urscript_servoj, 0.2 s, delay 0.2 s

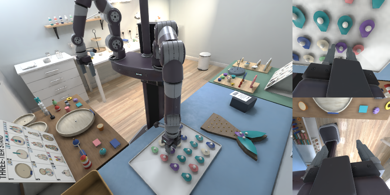R joints 27 -9 32 130 0 27 -27, 260 -289 1099, 0 0 -100, 0 -100 0, 94. L joints 35 50 43 81 -1 6 41, 341 387 829, 0 0 -100, 97 -25 0, 38. Torso joints 836. Base. Camera 753 564 1489, -65 -49 -58, -55 83 -8
servoj([0.4690, -0.1511, 0.5535, 2.2715, 0.0016, 0.4688, -0.4705]) # right
rq_move(0) # right
servoj([0.6137, 0.8756, 0.7450, 1.4147, -0.0158, 0.1003, 0.7162]) # left
rq_move(152) # left
set_torso([0.836])
set_base([0.000, 0.000, 0.0000])

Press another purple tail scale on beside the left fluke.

servoj([0.4682, -0.1509, 0.5536, 2.2714, 0.0008, 0.4688, -0.4690]) # right
servoj([0.6143, 0.8774, 0.7450, 1.4135, -0.0177, 0.1003, 0.7176]) # left
rq_move(255) # left
set_base([0.000, 0.000, -0.0006])
